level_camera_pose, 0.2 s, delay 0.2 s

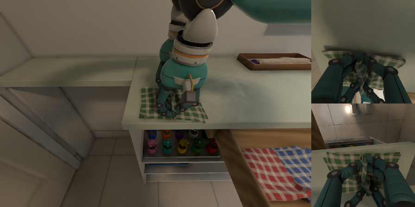R 49 230 213, -6 100 7, -100 -6 1, 0, tips 0 -7 142, 12 10 144, -12 10 145. L 47 230 307, -8 100 -5, 100 8 -2, 0, tips 0 5 141, 12 -8 144, -12 -10 145. Base. Head 0 44. Camera 1045, 0 69 72, 100 0 0
R512557303494600507400494501000t500500500i500500500m500500500 L512557327492600495600508498000t500500500i500500500m500500500 B500500500 E500500

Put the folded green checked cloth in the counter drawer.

R512552303494600506400494501000t500516491i500484493m500484493 L512552327493600495600507498000t500485492i500514493m500516493
